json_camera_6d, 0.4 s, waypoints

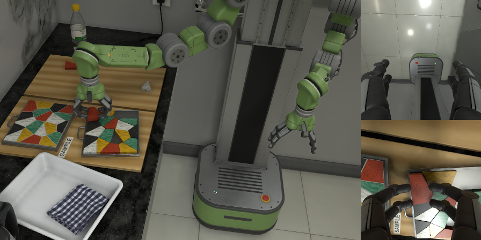R -313 -18 1408, -7 75 66, 100 0 10, 31, tips 18 -25 130, 18 22 131, -18 25 131, -18 -24 131. L 396 86 1385, -7 75 66, -99 -12 4, 126, tips 18 74 147, 18 -74 147, -18 -74 147, -18 74 147. Base. Camera 978, 7 -75 -66
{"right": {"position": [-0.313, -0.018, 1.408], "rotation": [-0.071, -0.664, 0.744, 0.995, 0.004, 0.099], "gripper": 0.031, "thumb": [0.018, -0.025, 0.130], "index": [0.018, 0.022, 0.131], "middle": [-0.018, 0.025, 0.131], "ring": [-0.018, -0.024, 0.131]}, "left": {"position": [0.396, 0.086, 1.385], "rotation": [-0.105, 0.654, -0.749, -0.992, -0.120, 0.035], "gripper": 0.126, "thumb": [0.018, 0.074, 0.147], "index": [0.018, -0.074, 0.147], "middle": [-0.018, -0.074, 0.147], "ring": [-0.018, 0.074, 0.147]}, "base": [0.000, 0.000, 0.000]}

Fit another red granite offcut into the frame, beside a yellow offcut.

{"right": {"position": [-0.314, -0.011, 1.414], "rotation": [-0.071, -0.664, 0.744, 0.995, 0.004, 0.099], "gripper": 0.016, "thumb": [0.018, -0.023, 0.129], "index": [0.018, 0.018, 0.129], "middle": [-0.018, 0.020, 0.129], "ring": [-0.018, -0.018, 0.128]}, "left": {"position": [0.395, 0.086, 1.385], "rotation": [-0.106, 0.654, -0.749, -0.992, -0.119, 0.036], "gripper": 0.126, "thumb": [0.018, 0.074, 0.147], "index": [0.018, -0.074, 0.147], "middle": [-0.018, -0.074, 0.147], "ring": [-0.018, 0.074, 0.147]}, "base": [0.000, 0.000, 0.000]}
